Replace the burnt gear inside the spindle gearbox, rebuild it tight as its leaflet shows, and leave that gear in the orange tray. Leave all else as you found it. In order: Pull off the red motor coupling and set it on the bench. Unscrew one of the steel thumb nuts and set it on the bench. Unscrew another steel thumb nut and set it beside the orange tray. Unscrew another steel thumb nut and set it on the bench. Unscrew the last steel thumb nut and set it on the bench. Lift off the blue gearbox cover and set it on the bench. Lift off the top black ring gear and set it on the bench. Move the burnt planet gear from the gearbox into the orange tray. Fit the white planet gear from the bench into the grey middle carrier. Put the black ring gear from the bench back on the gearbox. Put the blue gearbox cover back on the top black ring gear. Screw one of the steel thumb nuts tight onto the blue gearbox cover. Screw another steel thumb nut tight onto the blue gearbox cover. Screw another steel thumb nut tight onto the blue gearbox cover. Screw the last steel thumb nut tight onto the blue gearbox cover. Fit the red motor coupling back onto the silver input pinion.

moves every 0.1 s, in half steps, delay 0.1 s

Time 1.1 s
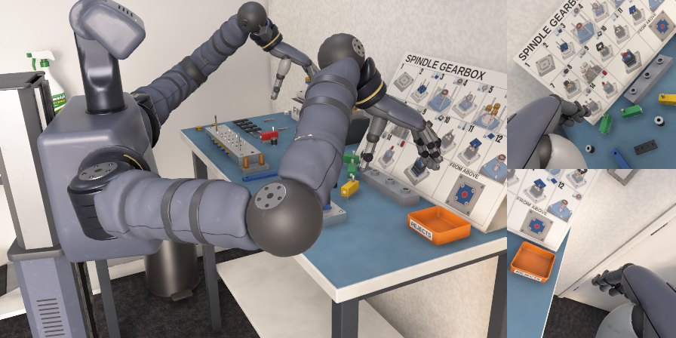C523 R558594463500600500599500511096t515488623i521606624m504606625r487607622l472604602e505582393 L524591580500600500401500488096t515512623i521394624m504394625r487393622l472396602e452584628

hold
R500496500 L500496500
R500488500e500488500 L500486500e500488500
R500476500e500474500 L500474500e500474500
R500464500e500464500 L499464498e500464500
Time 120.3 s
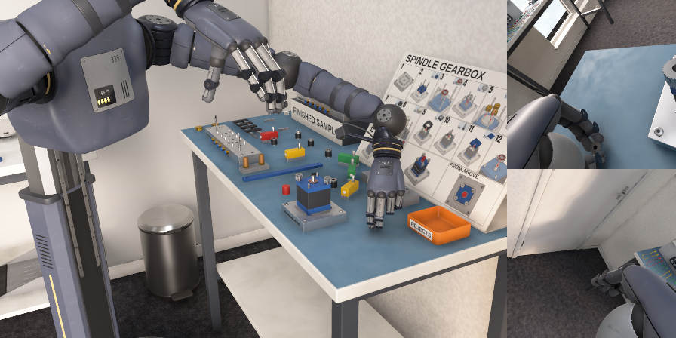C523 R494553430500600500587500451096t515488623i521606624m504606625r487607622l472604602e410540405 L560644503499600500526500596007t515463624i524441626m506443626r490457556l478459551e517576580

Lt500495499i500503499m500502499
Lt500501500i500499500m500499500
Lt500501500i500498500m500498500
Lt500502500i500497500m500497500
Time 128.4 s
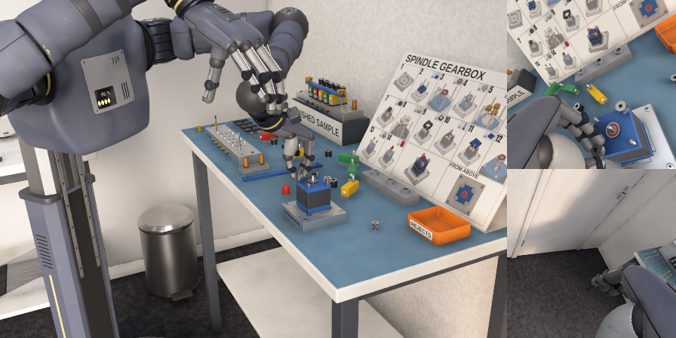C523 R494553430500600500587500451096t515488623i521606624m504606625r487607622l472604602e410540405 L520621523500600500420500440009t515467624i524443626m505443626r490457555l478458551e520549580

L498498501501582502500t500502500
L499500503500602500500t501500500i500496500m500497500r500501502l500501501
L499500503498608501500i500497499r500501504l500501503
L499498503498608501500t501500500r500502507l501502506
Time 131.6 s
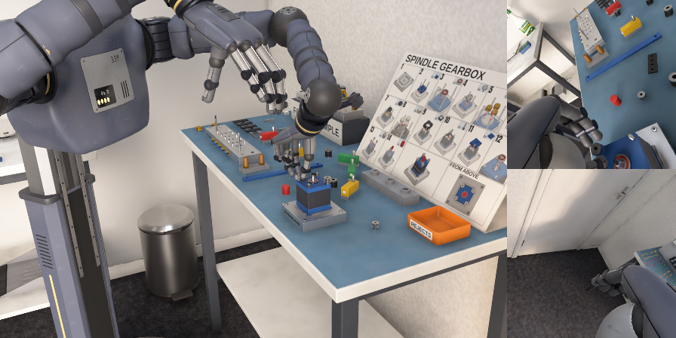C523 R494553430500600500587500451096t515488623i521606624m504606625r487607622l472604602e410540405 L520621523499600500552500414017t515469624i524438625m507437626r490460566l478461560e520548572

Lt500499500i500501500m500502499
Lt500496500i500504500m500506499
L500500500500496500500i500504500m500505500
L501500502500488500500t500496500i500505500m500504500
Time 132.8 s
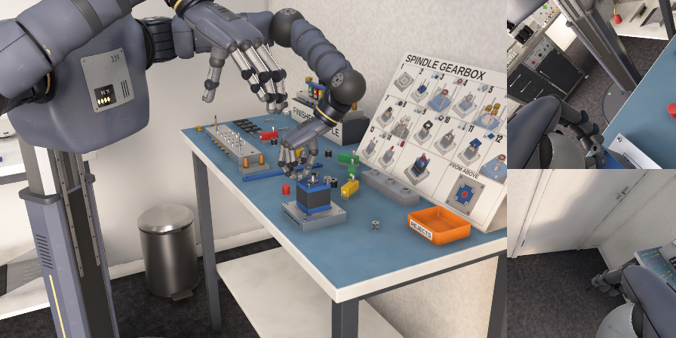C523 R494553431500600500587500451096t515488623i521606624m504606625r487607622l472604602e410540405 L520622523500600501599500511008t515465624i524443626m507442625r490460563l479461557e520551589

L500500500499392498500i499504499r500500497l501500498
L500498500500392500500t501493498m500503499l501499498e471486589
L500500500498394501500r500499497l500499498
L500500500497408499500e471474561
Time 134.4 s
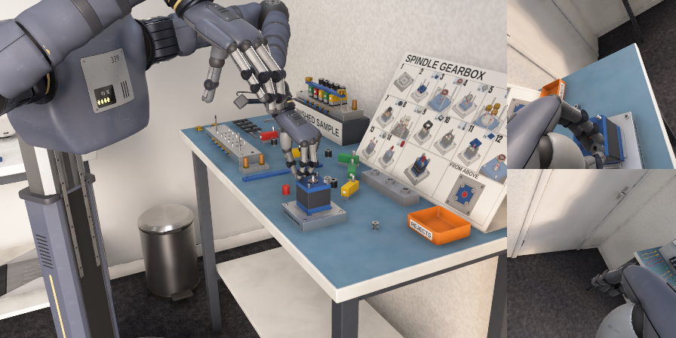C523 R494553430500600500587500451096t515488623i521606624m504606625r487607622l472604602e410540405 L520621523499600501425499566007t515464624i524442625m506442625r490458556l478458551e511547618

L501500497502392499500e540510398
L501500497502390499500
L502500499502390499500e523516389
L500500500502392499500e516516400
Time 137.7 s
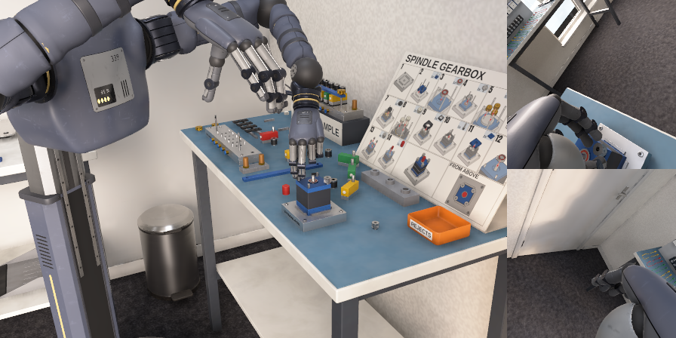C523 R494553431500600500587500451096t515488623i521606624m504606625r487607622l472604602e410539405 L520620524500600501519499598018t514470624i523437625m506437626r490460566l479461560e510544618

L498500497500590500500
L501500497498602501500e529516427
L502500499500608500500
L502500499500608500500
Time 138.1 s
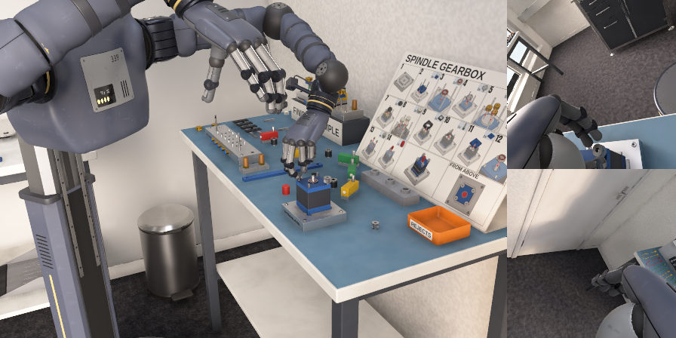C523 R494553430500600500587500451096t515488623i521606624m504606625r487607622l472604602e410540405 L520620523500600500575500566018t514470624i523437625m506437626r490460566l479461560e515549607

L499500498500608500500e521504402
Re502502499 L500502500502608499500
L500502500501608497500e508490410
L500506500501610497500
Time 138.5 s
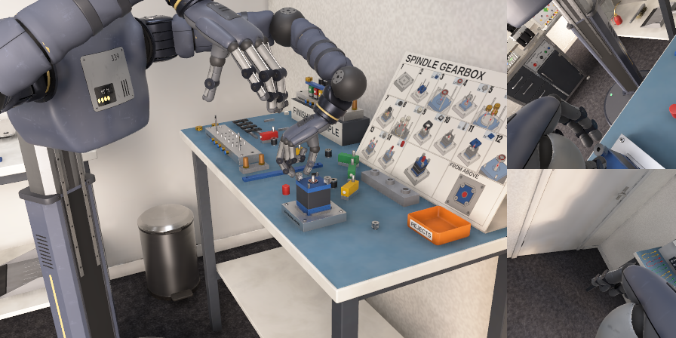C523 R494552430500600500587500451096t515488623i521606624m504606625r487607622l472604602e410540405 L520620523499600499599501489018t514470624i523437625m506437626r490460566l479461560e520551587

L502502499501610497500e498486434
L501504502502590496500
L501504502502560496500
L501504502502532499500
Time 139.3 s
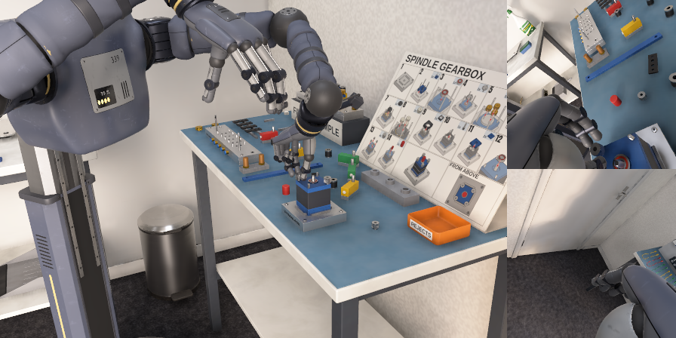C523 R494553430500600500587500451096t515488623i521606624m504606625r487607622l472604602e410541405 L520622523499600500552501415018t514470624i523437625m506437626r490460566l479461560e520549572

Lt501496500i500504500m500506499
L500500500499496498500m500505500
L500500500500486500500t500496500i500504500m500504500
L500500500500470500500t500496500i500504500m500499500
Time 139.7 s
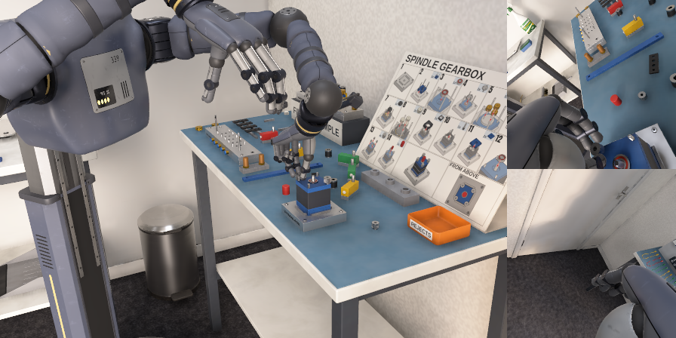C523 R494553430500600500587500451096t515488623i521606624m504606625r487607622l472604602e410541405 L520621523500600500554500416011t515467624i523440625m507441625r490460566l479461560e520549572

L500500500500438500500t500501500i500501500m500501500e501504530
L501500502500408500500t501497499i500501499m500503499r500500499l500500499
Re500500500 L501500502500394500500t502493497i499503498m499505498r500500497l500500497e500508563
L501500502500392500500t502492498l501500497
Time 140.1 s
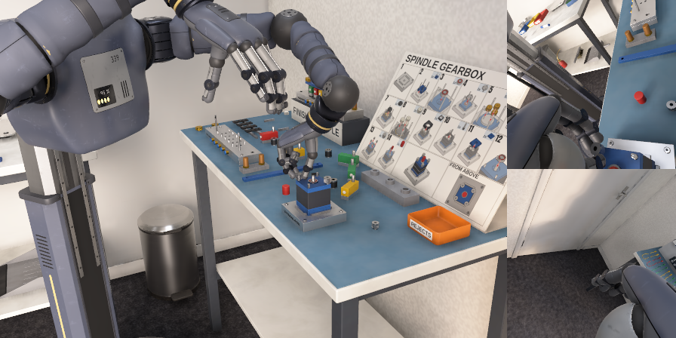C523 R494553430500600500587500451096t515488623i521606624m504606625r487607622l472604602e410540405 L520622523500600501590500456010t515466624i524441625m507441626r490460566l479461559e520551577

L501498502500392500500t502491498i499504499m500505498r500500497e491502588
L499498503499390498500t502491497m500505498r500500497l501499498
Re500498500 L498498501499390498500t502491497i499505498l500500498e479492598
L498498501497392499500i499505498r500500497l500500498
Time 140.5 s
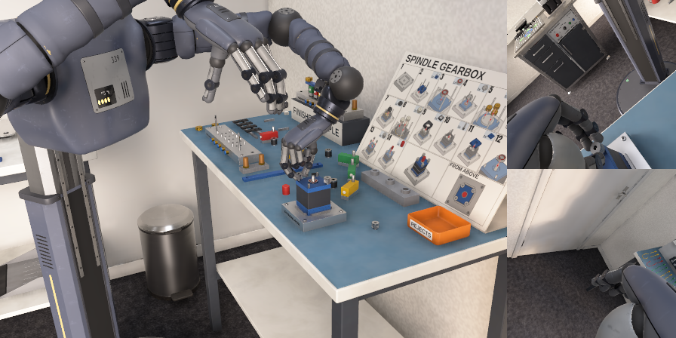C523 R494553430500600500587500451096t515488623i521606624m504606625r487607622l472604602e410540405 L520622523500600501593499537008t515465624i523441625m506442625r491460562l479460556e519551596

L498498501497394499500r500500497l500500498e470486587
L498498501500398500500l500499498
L498498501500414500500r499499498l500499498e475472549
L497498499499432498500e482466529
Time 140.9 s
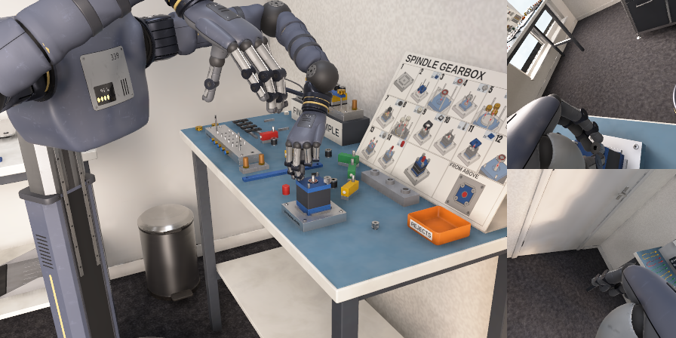C523 R494553431500600500587500451096t515488623i521606624m504606625r487607622l472604602e410540405 L520622523499600501539499592008t515465624i523441625m506443625r491460559l479460553e513548614

L497498499499442498500e487462517
L497498499499444498500r500499499l500499499
L497498499500446500500e492482507
L497498499498448501500e493512516
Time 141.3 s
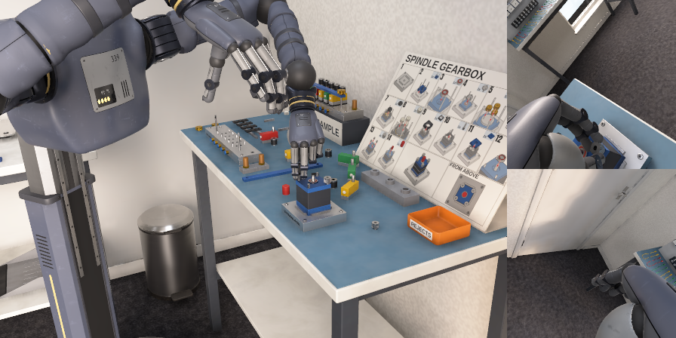C523 R494553430500600500587500451096t515488623i521606624m504606625r487607622l472604602e410540405 L520622523500600501495499600008t515465624i523441625m506443625r490459557l478459552e510540618

L497498499500448500500r500499499e496534516
L500500500500446500500e499540510
L500500500500438500500
L500498500502426499500
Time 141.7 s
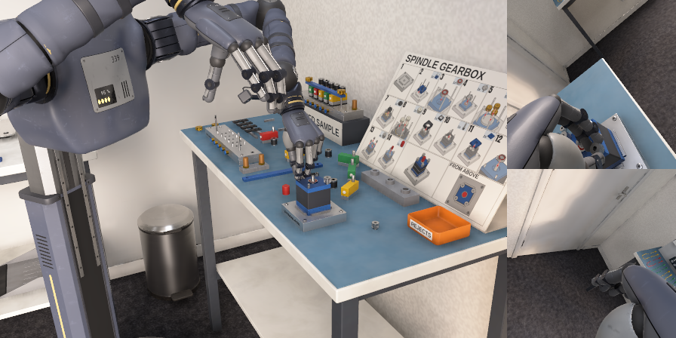C523 R494553431500600500587500451096t515488623i521606624m504606625r487607622l472604602e410540405 L520622523499600500456500590007t514465624i523442624m506443625r490458556l478458551e509545621

L501498497502418499500t502492498i499504499r500499499
L501500497500406500500t502491497
L502500499500396500500e538512411
L502498499502390499500
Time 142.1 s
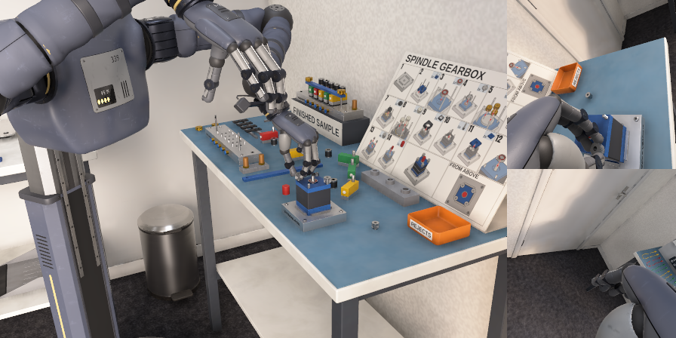C523 R494553431500600500587500451096t515488623i521606624m504606625r487607622l472604602e410540405 L519622523499600499410500544007t514465624i523442625m506443625r490457556l478458551e513551613

L502500499504390500500e532516389
L502500499503390501500
L500498500503396501500e513502404
Re500500500 L500498500504424500500e507478424
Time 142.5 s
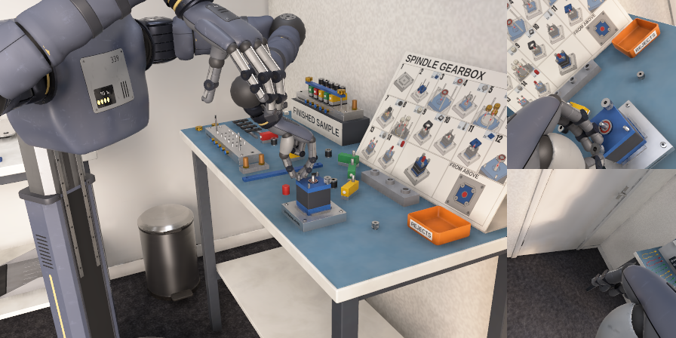C523 R494553430500600500587500451096t515488623i521606624m504606625r487607622l472604602e410540405 L520622523500600499407499464007t514465624i523442625m506443625r490457556l478458551e519554591

L500498500504454500500e502474452
L500498500503476501500
hold
hold
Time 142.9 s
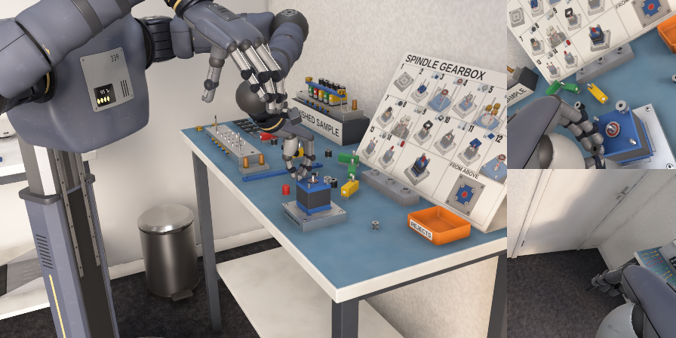C523 R494553430500600500587500451096t515488623i521606624m504606625r487607622l472604602e410540405 L520621523500600500422500437007t514465623i523442625m506443625r490457556l478458551e520551580

hold
L501496502500502500500t503494499i500502500m500502499
L501496502500506500500t501498500i500501500m500501500
L500494500500518500500t500501500i500499500m500499500
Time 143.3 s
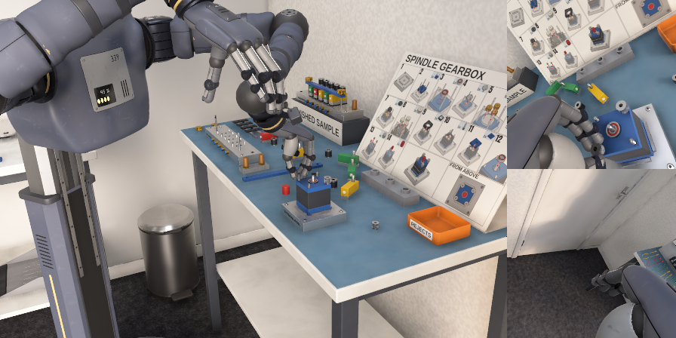C523 R494553430500600500587500451096t515488623i521606624m504606625r487607622l472604602e410540405 L520621523500600500422500438008t514466624i523442625m506442625r490457556l478458551e520551580

L500494500500536500500t500502500i500498500m500498500
L501496502498566501500i500498499e495476547
L498498501498594501500m500499500
L497498502500606500500t500500499i500499500
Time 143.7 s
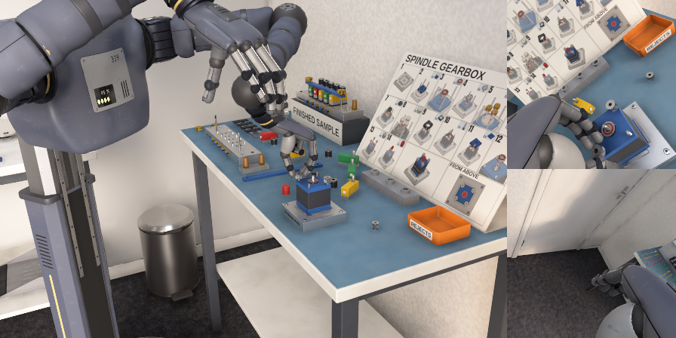C523 R494553430500600500587500451096t515488623i521606624m504606625r487607622l472604602e410540405 L520620523500600500404500472013t514468624i523440624m506440625r490457556l478458551e520548586

L499498503500608500500m500498500r500501501l500500501e475488607
L499500503498608501500t500501500i500499501m500497500r500502504e466486608
L498500501498606501500i500499501l501502505
L498500501498598501500i500499500r500501507l500501503e465486578
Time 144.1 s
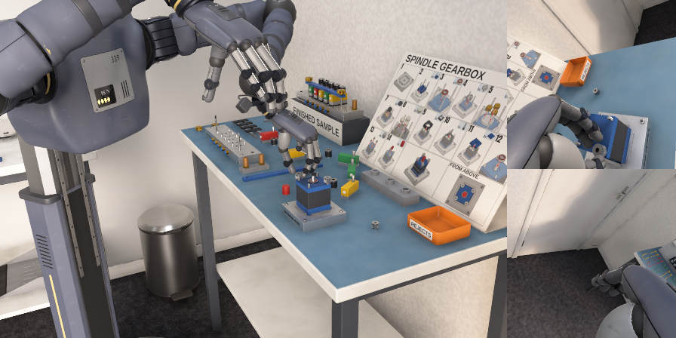C523 R494553431500600500587500451096t515488623i521606624m504606625r487607622l472604602e410540405 L520620523500600501414499551015t514468624i523439625m506438625r490459558l478459552e515544608

L501500502498588501500i500499500r500501505l501503504e473474546
L500500500498576501500r500501504l501502503
L502500499498562501500r500500502
L502500499498552501500r500500502
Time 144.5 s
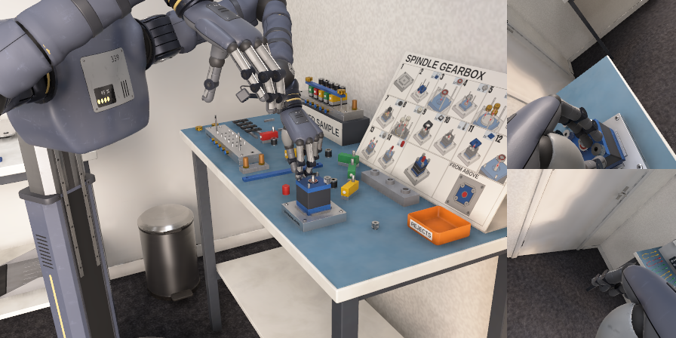C523 R494553430500600500587500451096t515488623i521606624m504606625r487607622l472604602e410540405 L519620523500600501461499592016t514469624i523438625m506437625r490460564l479462557e509540619

L503498501498548501500l500499501e500490496
L503498501500548500500e502520503
L503500501500554500500l500499501
L501502502500558500500l500500501
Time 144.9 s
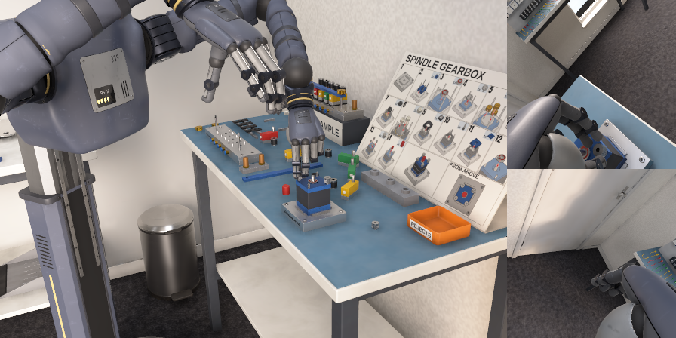C523 R494553430500600500587500451096t515488623i521606624m504606625r487607622l472604602e410540405 L520620523500600501498499600016t514469624i523438625m506437625r490460566l479461559e509538618

L500500500498560501500
L499500498498568501500
L499500498500584500500
L499500498500598500500e530518432
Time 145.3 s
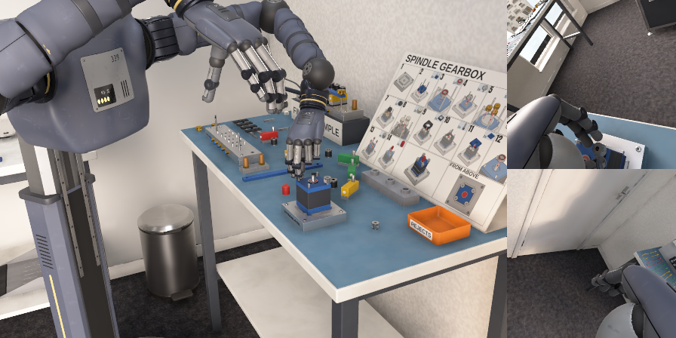C523 R494553431500600500587500451096t515488623i521606624m504606625r487607622l472604602e410540405 L520620523500600501546500589016t514469624i523438625m506437625r490460566l479461559e512546616

L499500498498606501500
L501500497500608500500
L500500500502608499500e522504404
L500500500502610499500
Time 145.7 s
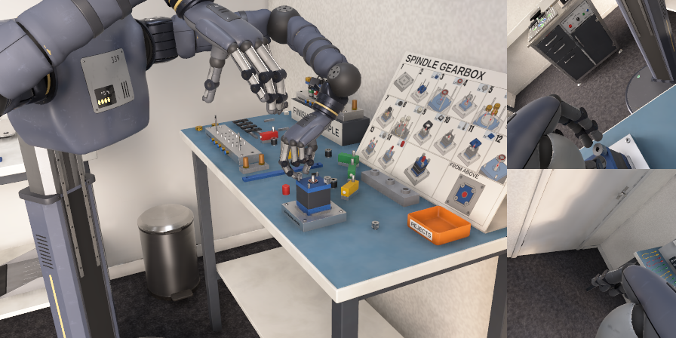C523 R494553430500600500587500451096t515488623i521606624m504606625r487607622l472604602e410540405 L520620523500600500596500528016t514469624i523438625m506437625r490460566l479461559e518550599

L500500500502610499500e509496409
L500504500502608499500
L502504499501608497500e500488428
L502504499501600497500
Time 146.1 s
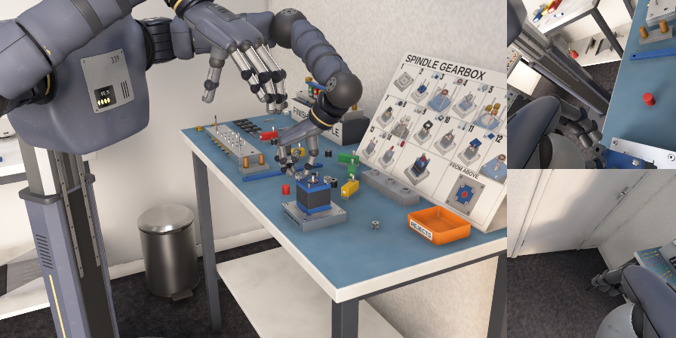C523 R494553430500600500587500451096t515488623i521606624m504606625r487607622l472604602e410540405 L520621523499600499586501449016t514469624i523438625m506437625r490460566l479461559e520550580

L501502502501574497500
L501504502502544499500
L501502502502518499500
hold
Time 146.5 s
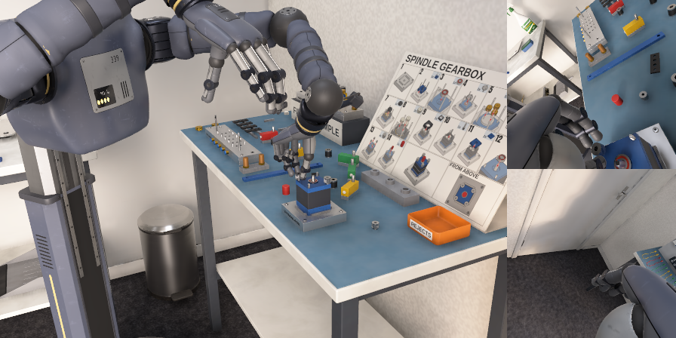C523 R494553430500600500587500451096t515488623i521606624m504606625r487607622l472604602e410540405 L520621523499600500552501415016t514469624i523438625m506437625r490460566l479461559e520549572

hold
hold
Lt501497501i500505500m500505500
L500500500499496498500
L501500502500486500500t501496500i500505500m500505500e500494500
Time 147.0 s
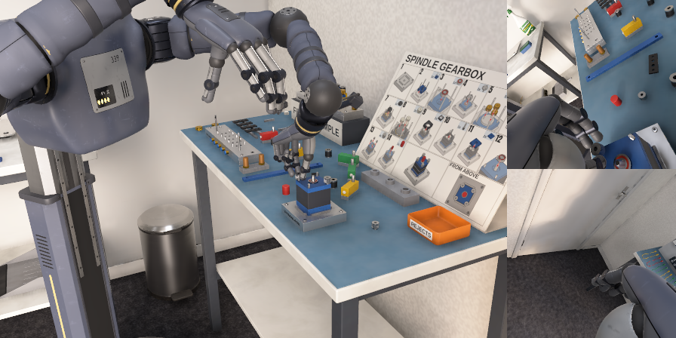C523 R494553430500600500587500451096t515488623i521606624m504606625r487607622l472604602e410540405 L520621523499600500552500415013t515468624i524440626m506440626r490460566l479461559e520549572

L501500502500470500500t500494500i500501500m500505500
L502500499500438500500t500497499i500501499m500501499
L501500502500408500500t501493498i499504499m500503498r500500499l500500499e503510545
L501500502500394500500t502490496i499507498m500505497r500500497l501500497
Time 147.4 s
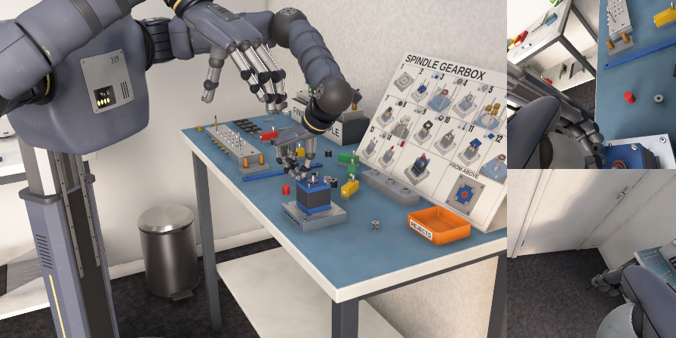C523 R494553430500600500587500451096t515488623i521606624m504606625r487607622l472604602e410540405 L520621523500600500579500439009t514465625i524441625m506442626r490460566l479461559e520549574

L501500502500392500500t502489496
L499500503500392500500r500500497l501499497e493504587
L498498501500390500500m500506497r500500497
L498498501499390498500t503490497r500500497l500500498e479492598
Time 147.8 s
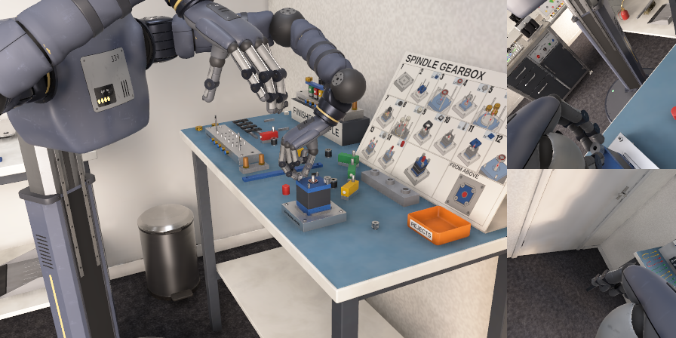C523 R494552430500600500587500451096t515488623i521606624m504606625r487607622l472604602e410540405 L520621523500600501599500517007t514464624i524443626m506442625r490460562l479461556e520551590

L499498503499392498500r500500497l500500498
L499498503497394499500e467484591
L498498501497398499500m499505498r500499497l500499498
L498498501499414498500
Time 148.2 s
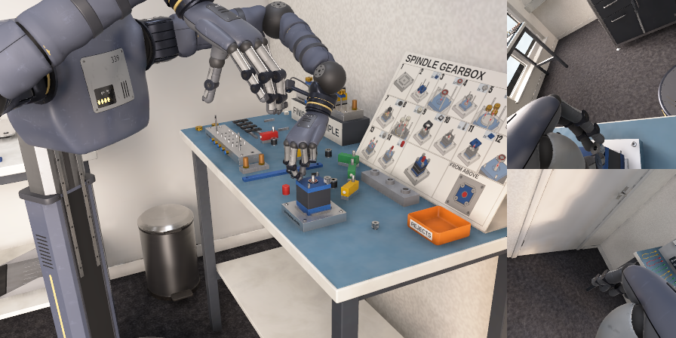C523 R494553430500600500587500451096t515488623i521606624m504606625r487607622l472604602e410540405 L520621523500600501555499584007t515464624i524443626m507443625r491460559l479460553e514548610

L500498500499432498500e482460529
L500500500500440500500r499499499l500499499
L499500498500444500500
L497498499500448500500t502491497m500504498r499499499l500499499e493480509
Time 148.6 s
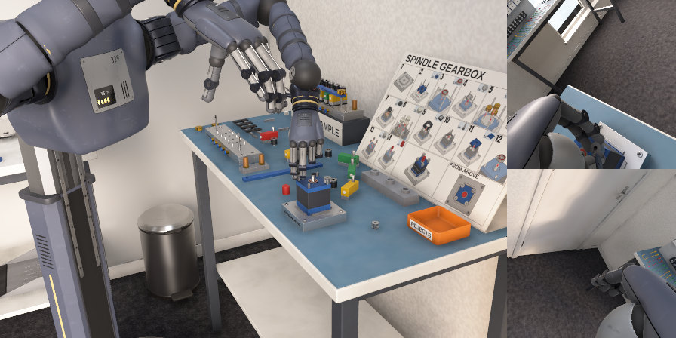C523 R494553430500600500587500451096t515488623i521606624m504606625r487607622l472604602e410540405 L520621523500600501505499600006t515464624i524443626m506443625r490459557l479459552e510541618

L497498499500450500500t502492498m500503499r500499499e495508515
L497500499500448500500t503491497
L498500501500448500500t503489497i498506498m500504498r500499499
L498500501500440500500
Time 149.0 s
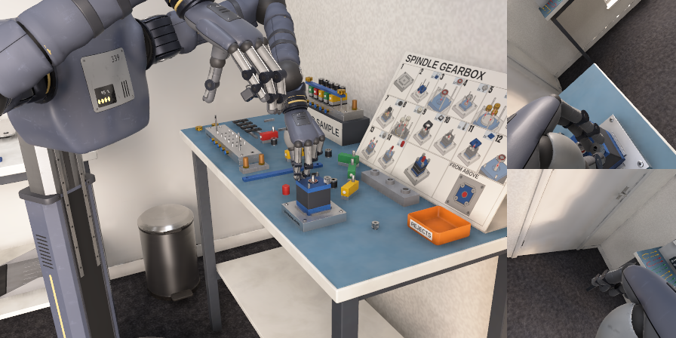C523 R494553431500600500587500451096t515488623i521606624m504606625r487607622l472604602e410540405 L520621523500600500467500594007t515465624i524443625m506443625r490458556l478458551e509541620

L499500498502428499500
L499500498502420499500
L500500500502408499500
L499500498502396499500e539510408
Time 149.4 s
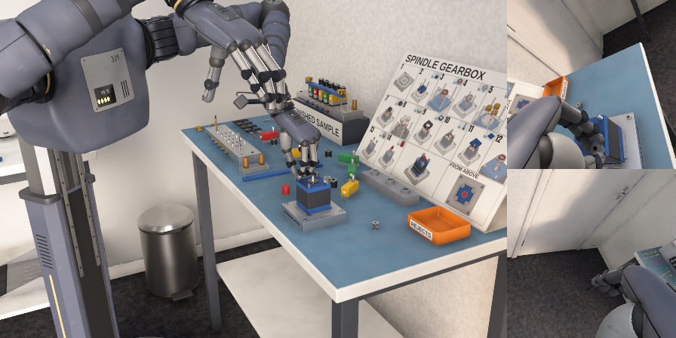C523 R494553431500600500587500451096t515488623i521606624m504606625r487607622l472604602e410540405 L520621523499600500422500563007t515464624i524443626m506443625r490457556l478458551e511546617

L501500497502390499500
L502500499503388501500e530514385
L502498499503388501500
L502498499504394500500e514522406
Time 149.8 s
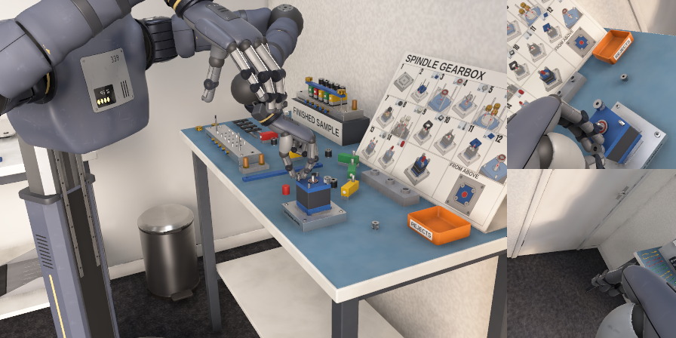C523 R494553430500600500587500451096t515488623i521606624m504606625r487607622l472604602e410540405 L520621523499600499401499485007t515465624i524443625m506443625r490457556l478458551e519549596

Re500502500 L500500500504422500500e506506431
Re500504500 L500500500503452501500e503490457
L500498500503476501500
hold
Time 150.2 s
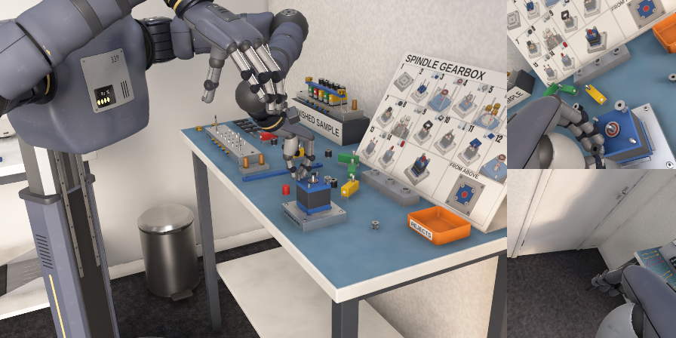C523 R494553430500600500587500451096t515488623i521606624m504606625r487607622l472604602e410540405 L520621523500600500421500439007t514465624i524443625m506443625r490457556l478458551e520551581

L500500500501498502500
hold
L500498500t503492497i499504498m500503499
L500498500500502500500t501497499i500502499m500501499
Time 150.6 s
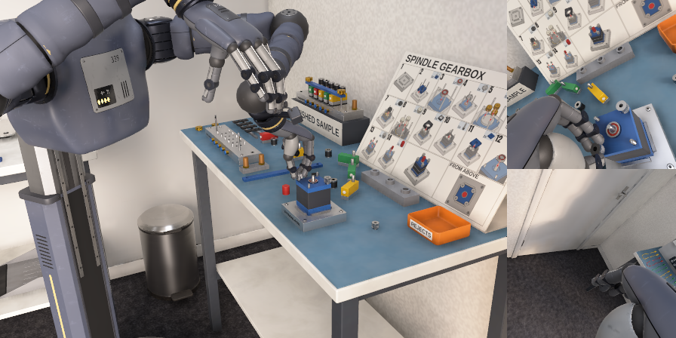C523 R494553430500600500587500451096t515488623i521606624m504606625r487607622l472604602e410540405 L520621523500600500422500437007t514465624i524443625m506443625r490457556l478458551e520551580

L500496500500506500500t500501500i500499500m500499500
L500494500500518500500t500502500i500498500m500498500
L500494500500534500500t500503500i500497500m500497500
L500496500500566500500t500503500i500497500m500497500e497474546
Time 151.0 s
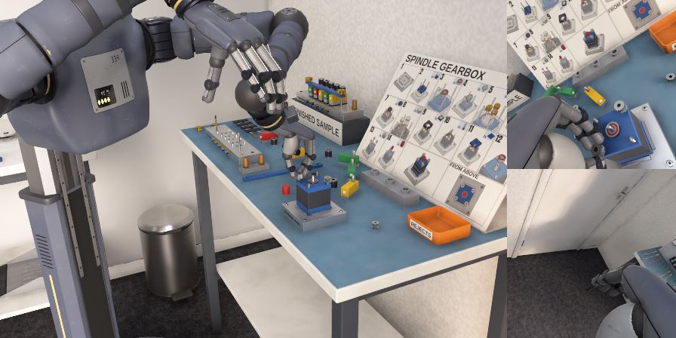C523 R494553430500600500587500451096t515488623i521606624m504606625r487607622l472604602e410540405 L520620523500600500416500446011t514467624i524441625m506441625r490457556l478458551e520550582

L498498501500594500500i500497500m500497500
L498498504500606500500i500497500r500501501l500501501
L498500504498608501500r500503503e474486606
L499500503498608501500t501500500i500499500r500502506l500502505
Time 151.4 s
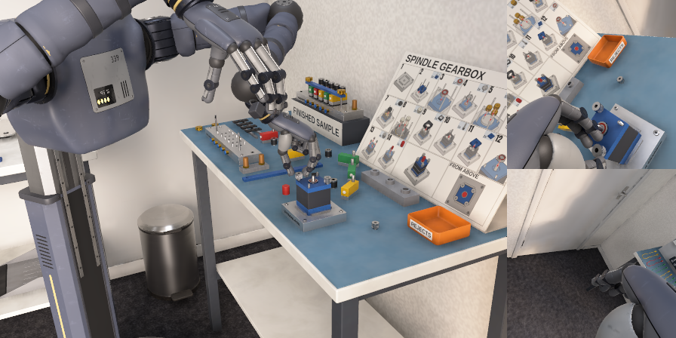C523 R494553430500600500587500451096t515488623i521606624m504606625r487607622l472604602e410540405 L520620523500600501401499513017t514469624i524437625m506438625r490458556l478459551e518546596

L501500502498606501500l501501504
L498500501498596501500r500500503l501502503e466486576
L498500501498586501500r500500502l501501504e475470540
L500500500498576501500r500500502
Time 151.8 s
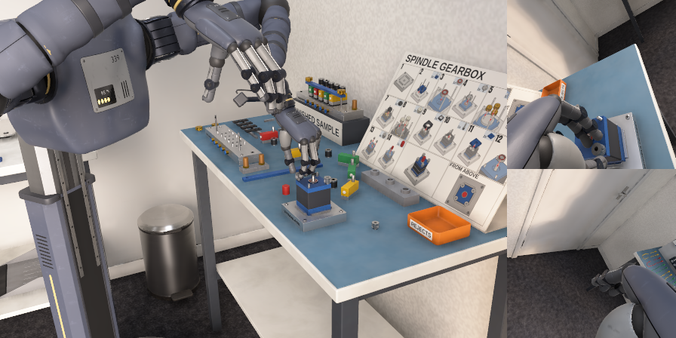C523 R494553431500600500587500451096t515488623i521606624m504606625r487607622l472604602e410540405 L519620523500600501438499578017t515469624i524437625m506438625r490460562l479461556e511543616

L502498499498562501500r500500502
L503498501498552501500r500500502
L503500501498550501500r500500502e500490496
L504500500498550501500e502518503
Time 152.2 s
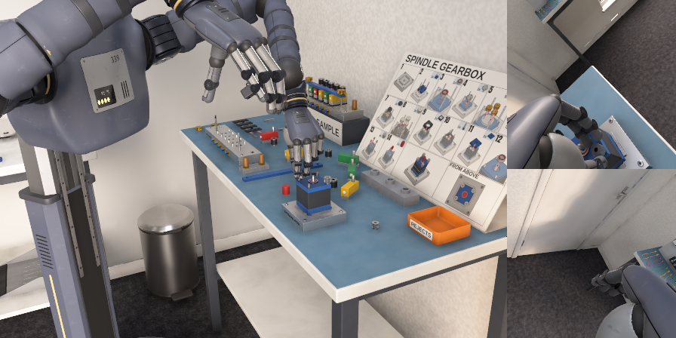C523 R494553430500600500587500451096t515488623i521606624m504606625r487607622l472604602e410540405 L520620523500600501479499598017t515469624i524437625m506438625r490460565l479461559e509536618

L502500499500552500500e506542506
L500500500500558500500
L498500501500560500500
L500500500498568501500
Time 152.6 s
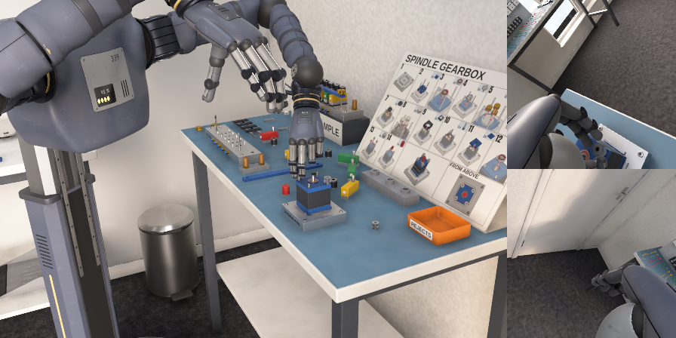C523 R494553431500600500587500451096t515488623i521606624m504606625r487607622l472604602e410540405 L520620523500600501520499598017t515469624i524437625m506438625r490460566l479461559e510543618

L500500500498584501500e525524451
L500500500500598500500
L501500497500606500500e530514417
L501500497500608500500
